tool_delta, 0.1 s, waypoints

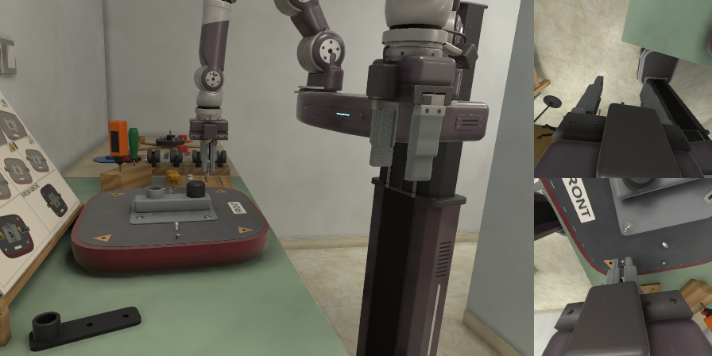R -145 218 1021, 0 100 1, -97 0 -24, 10. L 165 87 477, 0 100 0, -27 0 96, 68. Base. Camera 1156, 1 23 97, 100 -4 0

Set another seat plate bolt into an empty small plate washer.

R592510476500501505498 L500500500500500500500 B500500500
